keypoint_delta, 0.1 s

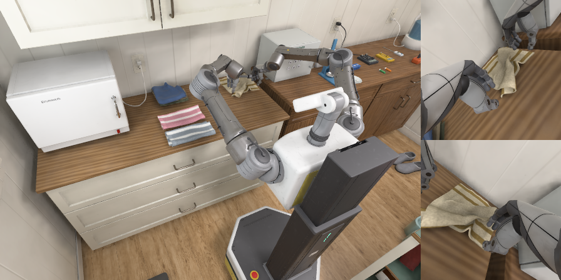R 320 862 1408, -4 100 8, -42 -9 91, 37, tips 14 24 134, 25 77 135, 7 78 135, -11 78 131. L 163 847 1299, 1 100 9, 0 9 -100, 30, tips 15 -28 134, 24 -74 135, 7 -74 135, -11 -74 131. Base. Camera 1375, 2 71 71, 100 -3 0

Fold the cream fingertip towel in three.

R500500500502501496498500504t500500500i500500500m500500500r500499500 L501502497498501510499499501t501497500i500502500m500503500r500504500 B500500500
